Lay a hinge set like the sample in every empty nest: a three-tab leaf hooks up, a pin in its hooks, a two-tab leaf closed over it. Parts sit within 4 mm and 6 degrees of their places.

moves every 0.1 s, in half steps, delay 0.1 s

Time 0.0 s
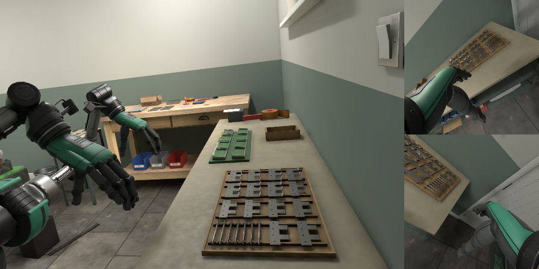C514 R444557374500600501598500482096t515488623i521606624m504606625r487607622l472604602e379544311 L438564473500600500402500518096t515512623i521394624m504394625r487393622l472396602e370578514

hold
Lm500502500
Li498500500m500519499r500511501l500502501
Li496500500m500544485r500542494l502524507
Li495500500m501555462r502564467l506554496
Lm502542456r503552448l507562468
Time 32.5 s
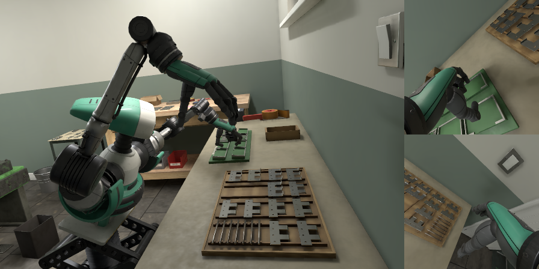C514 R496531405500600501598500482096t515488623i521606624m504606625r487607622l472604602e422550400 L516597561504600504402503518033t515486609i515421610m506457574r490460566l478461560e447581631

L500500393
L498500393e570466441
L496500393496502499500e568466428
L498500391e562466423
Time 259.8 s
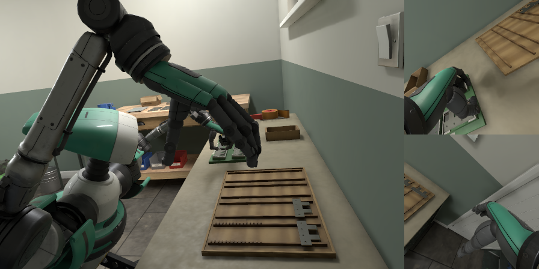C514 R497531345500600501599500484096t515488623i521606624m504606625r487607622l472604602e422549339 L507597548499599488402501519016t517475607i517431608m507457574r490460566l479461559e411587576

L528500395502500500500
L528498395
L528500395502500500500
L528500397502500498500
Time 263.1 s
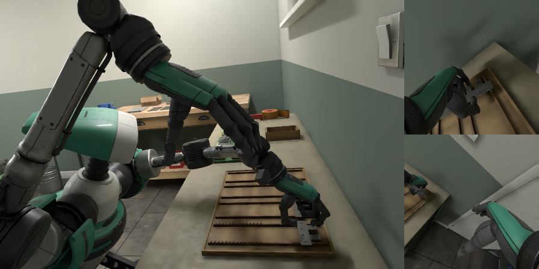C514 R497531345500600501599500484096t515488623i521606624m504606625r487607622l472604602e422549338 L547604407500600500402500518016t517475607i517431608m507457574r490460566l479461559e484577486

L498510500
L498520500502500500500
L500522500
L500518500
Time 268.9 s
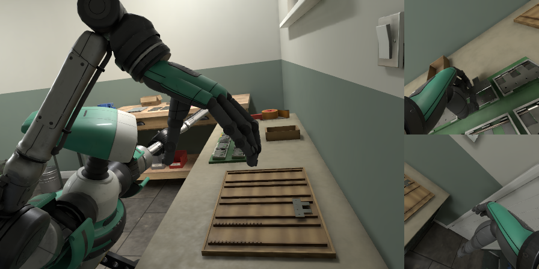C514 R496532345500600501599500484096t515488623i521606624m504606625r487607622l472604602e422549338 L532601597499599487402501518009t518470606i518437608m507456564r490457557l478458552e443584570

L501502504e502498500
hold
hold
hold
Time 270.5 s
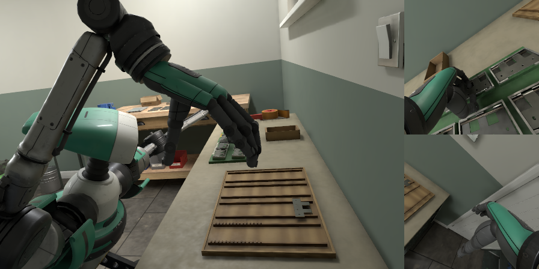C514 R497531345500600501599500484096t515488623i521606624m504606625r487607622l472604602e422549338 L527606598503599488402505517009t518470607i518437608m507456564r490457557l478458552e432586574

Li500501500
Lt500501500i500499500
hold
Lt501503500i500498499
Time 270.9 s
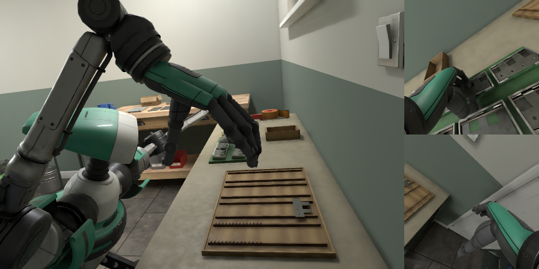C514 R497531345500600501599500484096t515488623i521606624m504606625r487607622l472604602e422549338 L527607598503599488402505517010t517471606i518437608m507456564r490457557l478458552e432586574

Lt500503500i500497500
Lt500504500i500495500
Li499496500m500501503r500500502l500501502
Lm500501506l500500503
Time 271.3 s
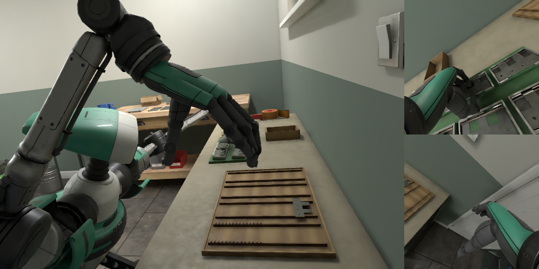C514 R497531345500600501599500484096t515488623i521606624m504606625r487607622l472604602e422549338 L527607598503599488402505517015t517474606i518433608m507456565r490457557l478458552e432586574

Lm500501507r500503504l500502505
Lt500499500m500500506r500501503l500500503
L498502500l500500502
L496504501m499499502r500500502l500500502
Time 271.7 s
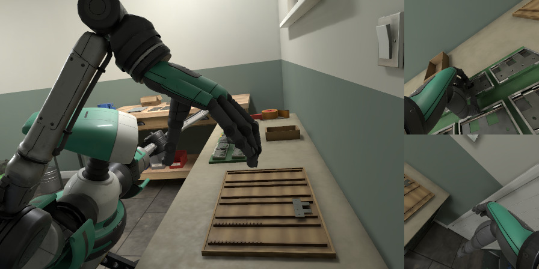C514 R497531345500600501599500484096t515488623i521606624m504606625r487607622l472604602e422549338 L527607598503599488402505517016t518475606i517431608m507457573r490459561l478459556e432586574

L494502501r500500502
L492500501m500500501r500500502
L494498501r500500502l501500501
L498496502t499501500r500500502
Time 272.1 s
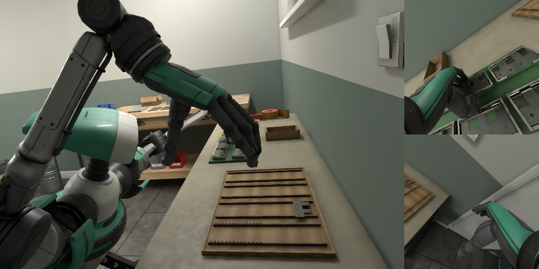C514 R497531345500600501599500484096t515488623i521606624m504606625r487607622l472604602e422549338 L526607598503599488402505517015t518474606i517431608m506456574r490459563l478460558e431586574

L500490502l501501501
L500484500r500501501
L501474496r500501501
L501466490
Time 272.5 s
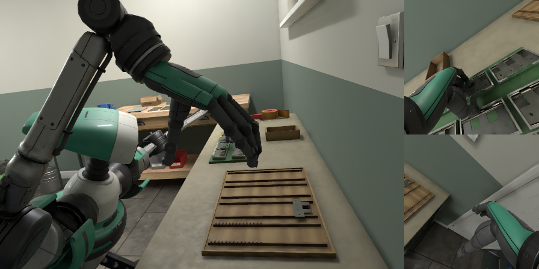C514 R497531345500600501599500484096t515488623i521606624m504606625r487607622l472604602e422549338 L526605599503599488402505517016t517475606i517431608m506457574r490459565l479461559e432586574

L504464468
L507470442
L511480417
L513488399
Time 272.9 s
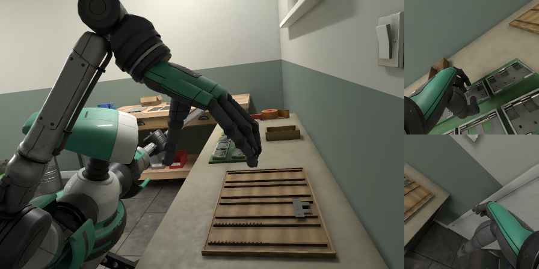C514 R497531345500600501599500484096t515488623i521606624m504606625r487607622l472604602e422549338 L528598587503599488402505517016t517475606i517431608m506457574r490460566l479461559e431586574

L514496391502500500500
L516498389
L516500389
L514500389500502500500
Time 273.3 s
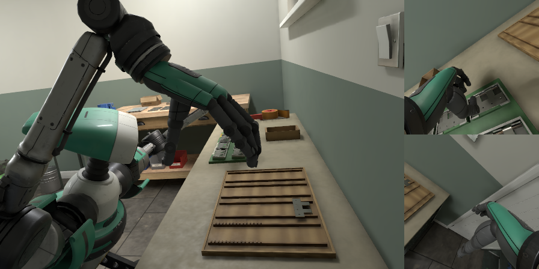C514 R497531345500600501599500484096t515488623i521606624m504606625r487607622l472604602e422549338 L531597567503599490402505517016t517475606i517431608m506457574r490460566l479461559e430586575

L514500389
L516500389502500500500
L516500389
L514500391502502502500
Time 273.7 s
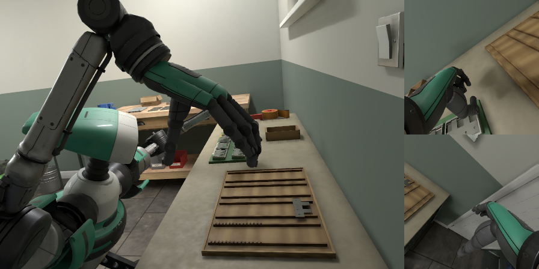C514 R497531345500600501599500484096t515488623i521606624m504606625r487607622l472604602e422549338 L535597544503600491402504517016t517475606i517431608m506457574r490460566l479461559e435586573

L514500391502502502500e551498480
L516500391502500500500e551492476
L516498389502500500500
L514498389502500500500
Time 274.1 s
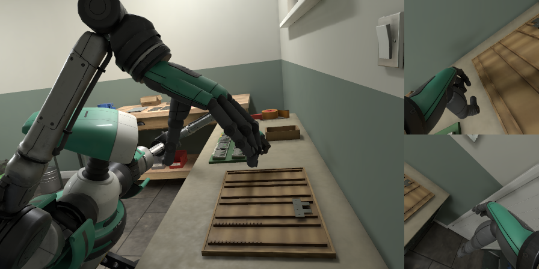C514 R497531345500600501599500484096t515488623i521606624m504606625r487607622l472604602e422549338 L539597518502600493402503517016t517475606i517431608m506457574r490460566l479461559e449585567

L514500391502500500500
L516498391502500500500
L516498391502500500500
L516498391502502500500e560486441
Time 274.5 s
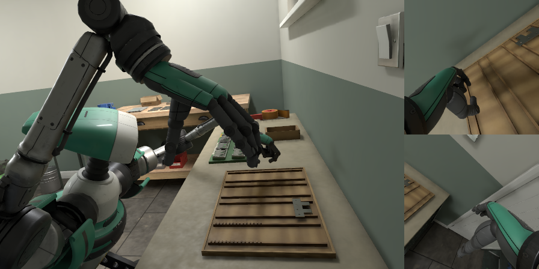C514 R497531345500600501599500484096t515488623i521606624m504606625r487607622l472604602e422549338 L543597497501600494402502517016t517475606i517431608m506457574r490460566l479461559e460585560

L516500391502502500500
L516500391502500500500
L516500391502500498500
L514498391502500498500
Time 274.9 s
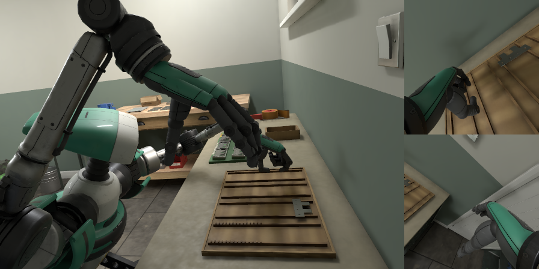C514 R497531345500600501599500484096t515488623i521606624m504606625r487607622l472604602e422549339 L547597474500600496402501518016t517475606i517431608m506457574r490460566l479461559e473582546

L514500391502500500500e542480411
L516502391502500500500
L515508403502500498500
L511516417
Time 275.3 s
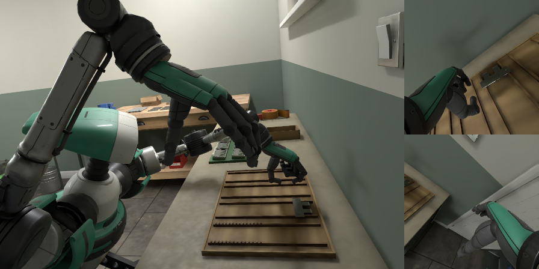C514 R497531345500600501599500484096t515488623i521606624m504606625r487607622l472604602e422549338 L551598448500600499402500518016t517475606i517431608m506457574r490460566l479461559e484579523

L510522437
L506524452500500500500
L504520468502500500500
L502516482
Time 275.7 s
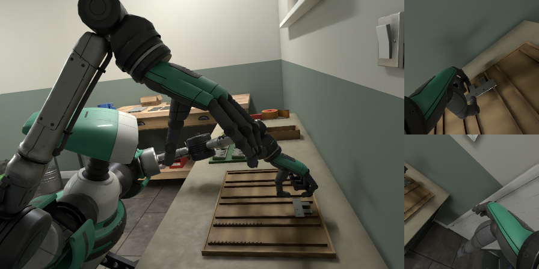C514 R497531345500600501599500484096t515488623i521606624m504606625r487607622l472604602e422549338 L552603438500600500402500518016t517475606i517431608m506457574r490460566l479461559e486580513

L501508492
hold
hold
hold
hold
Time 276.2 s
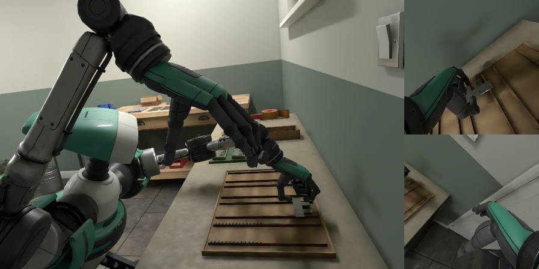C514 R497531345500600501599500484096t515488623i521606624m504606625r487607622l472604602e422549338 L553604436500600500402500518016t517475606i517431608m506457574r490460566l479461559e486580512

L500512502
L500522502
L500524500e499506506
L500516500
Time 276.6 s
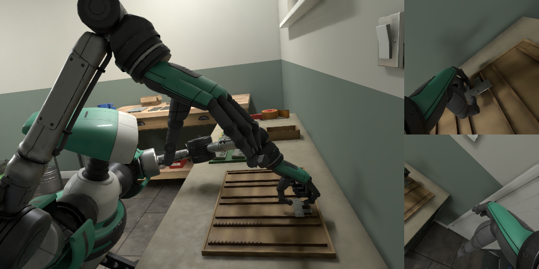C514 R497531345500600501599500484096t515488623i521606624m504606625r487607622l472604602e422549338 L553608437500600500402500518016t517475606i517431608m506457574r490460566l479461559e486582512

L498510500
L498508502
L500504500
hold
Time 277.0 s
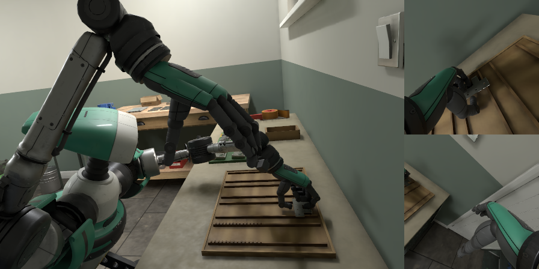C514 R497531345500600501599500484096t515488623i521606624m504606625r487607622l472604602e422549338 L553609437500600500402500518016t517475606i517431608m506457574r490460566l479461559e486582513

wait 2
Lt501495500i501505500
hold
Li501505500
Li500505500
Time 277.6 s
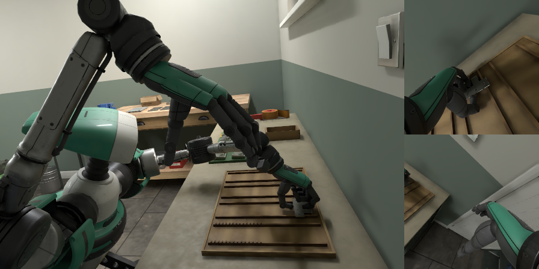C514 R497531345500600501599500484096t515488623i521606624m504606625r487607622l472604602e422549338 L553609437500600500402500518010t517471606i518435608m507457574r490460566l479461559e486582513

Lt500502500i500501500
Lt500500499i500503499m500500498r500500498l500500499
L500496502t500498498i501502498m500500497r500500497l500500497
L500490500t500495498i501504498m500500497l501500497
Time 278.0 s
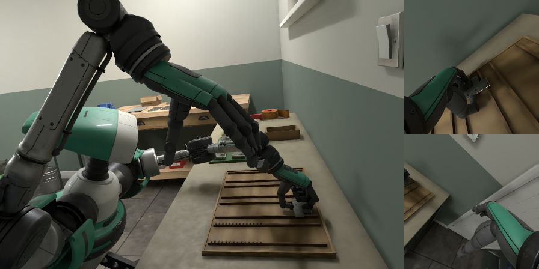C514 R497531345500600501599500484096t515488623i521606624m504606625r487607622l472604602e422549338 L553609437500600500402500518010t517472606i518437608m507457573r490460565l479461559e486582513

L500480502t500496499m500500497r500500497
L498468504i500504499m500500497r500500497l501499498
L494460517m500500497l500500498
L487458539m500500497r500500497l500500498
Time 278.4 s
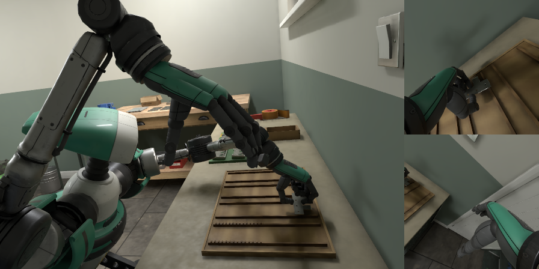C514 R497531345500600501599500484096t515488623i521606624m504606625r487607622l472604602e422549338 L552605437500600500402500518008t517470606i518437608m507456569r490460561l479460555e486581513

L479466566m500500497r500499498l500500498
L473478587498500500500e481498582
L469488601i501505498m500499498r499499499l500499499e471504597
L466496605e463510598
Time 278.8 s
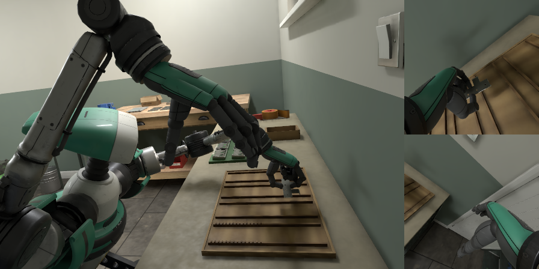C514 R497532345500600501599500484096t515488623i521606624m504606625r487607622l472604602e422549339 L547599455501600499402501518008t517470607i518437608m507456566r490459559l479460553e482580530

L466498605498500500500r500499499l500499499e455514595
L466498605e450514588
L466500605e445514584
L466500605498500502500e437514581
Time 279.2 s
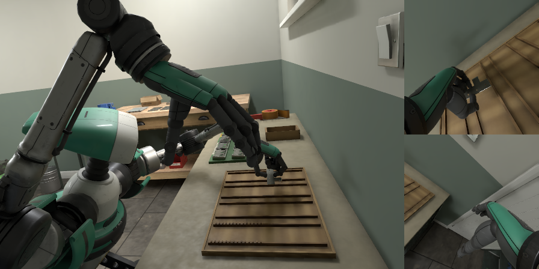C514 R497531345500600501599500484096t515488623i521606624m504606625r487607622l472604602e422549338 L540598477502600498402502518009t518470607i518437608m507455565r490458558l478459552e471583549

L468500605e432508574
L468498605498500502500
L466498605498500500500
L466498605498500500500
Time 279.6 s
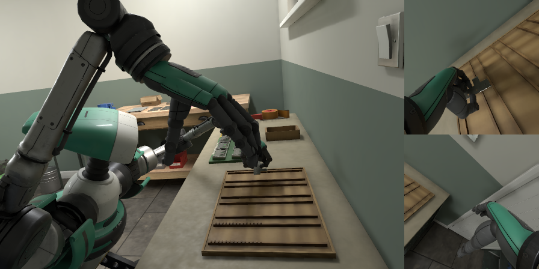C514 R497531345500600501599500484096t515488623i521606624m504606625r487607622l472604602e422549338 L533599496501600496402502518009t518470607i518437608m507455565r490458558l478459552e460584560

L469500603
L469498603498500502500
L469498603496500499500
L468498605
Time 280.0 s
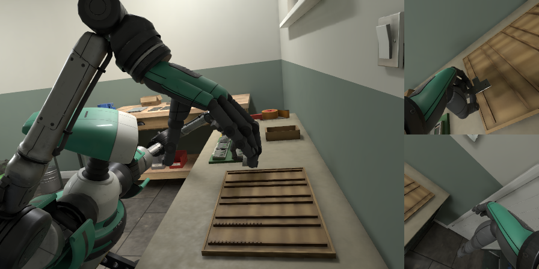C514 R497531345500600501599500484096t515488623i521606624m504606625r487607622l472604602e422549338 L525598521502600494402503518009t518470607i518437608m507455565r490458558l478459552e437586573

L466498605498500500500
L468498605
L469498603498500500500e434504510
L469500603e441508506
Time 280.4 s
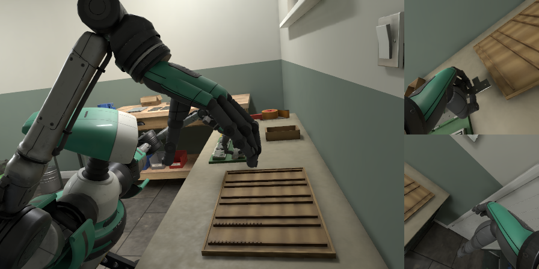C514 R497531345500600501599500484096t515488623i521606624m504606625r487607622l472604602e422549338 L518598543503600492402504518009t518470607i518437608m507455565r490458558l478459552e420586576

L468498605498498500500
L468498605498498500500
L469502599498500502500
L475502587498500502500
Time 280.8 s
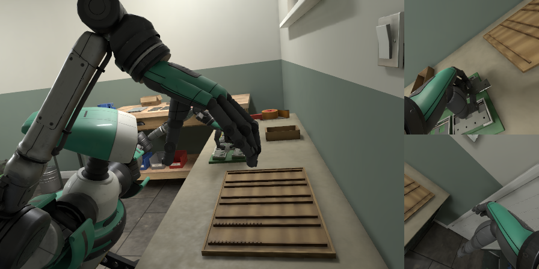C514 R497531345500600501599500484096t515488623i521606624m504606625r487607622l472604602e422549338 L511599564503599490402505517009t518470607i518437608m507455565r490458558l478459552e410586576

L479502572498500500500
L482504558
L486504543
L490504527500500500500
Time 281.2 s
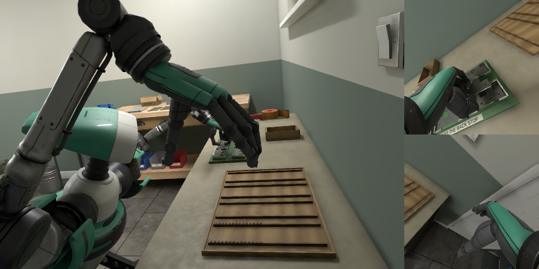C514 R497531345500600501599500484096t515488623i521606624m504606625r487607622l472604602e422549338 L507599576503599489402505517009t518470607i518437608m507455565r490458558l478459552e407587576

L494502515
hold
hold
hold
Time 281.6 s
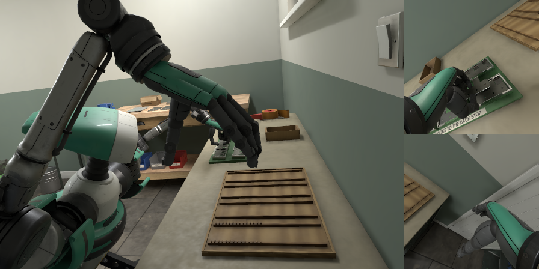C514 R497531345500600501599500484096t515488623i521606624m504606625r487607622l472604602e422549338 L506600579503599489402505518009t518470607i518437608m507455565r490458558l478459552e406587576

B500504500
B500515500
B501530500
B501542500
B501545500
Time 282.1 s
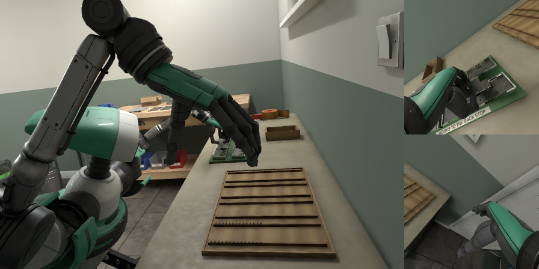C514 R497532349500600501599500484096t515488623i521606624m504606625r487607622l472604602e423549344 L507599584503599490402505518009t518470607i518437608m507455565r490458558l478459552e407587582

L501502504498500500500 B500540500
B500527500
hold
hold
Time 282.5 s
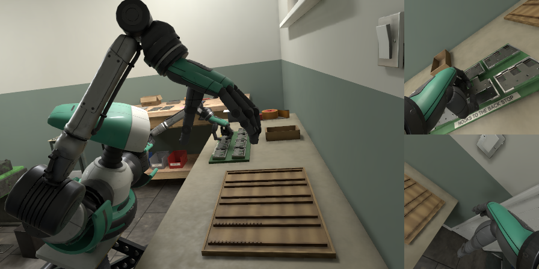C514 R501531369500600500599500484096t515488623i521606624m504606625r487607622l472604602e426549361 L511601603503599488402505517009t518470607i518437608m507455565r490458558l478459552e410587598

hold
hold
hold
hold
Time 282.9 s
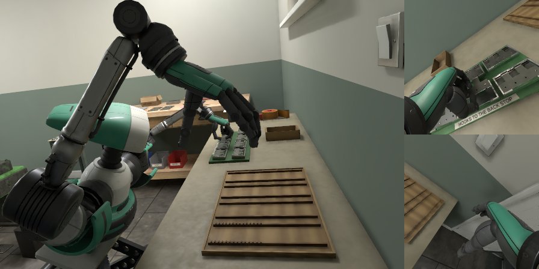C514 R501531367500600501599500484096t515488623i521606624m504606625r487607622l472604602e426549360 L510600601503599489402505518009t518470607i518437608m507455565r490458558l478459552e410587598

hold
hold
hold
hold
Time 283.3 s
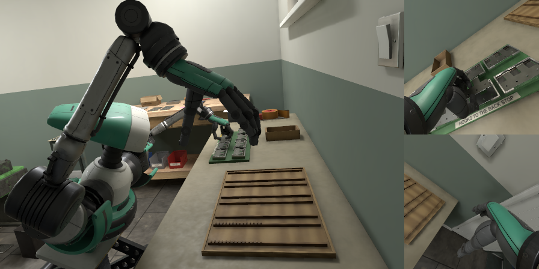C514 R501531367500600501599500484096t515488623i521606624m504606625r487607622l472604602e426549361 L510600601503599489402505518009t518470607i518437608m507455565r490458558l478459552e410587598

hold
hold
hold
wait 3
L492504503500500502500
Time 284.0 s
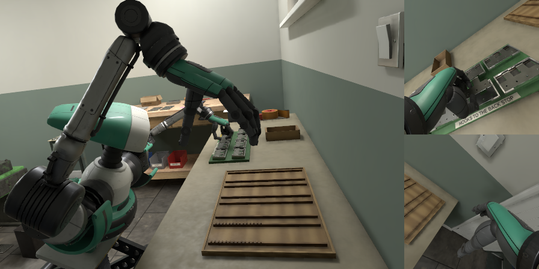C514 R501531367500600501599500484096t515488623i521606624m504606625r487607622l472604602e426549361 L510600601503599488402505518009t518470607i518437608m507455565r490458558l478459552e410587598

L483508504499500504500
L481514506
L483516504498502502500
L490516503
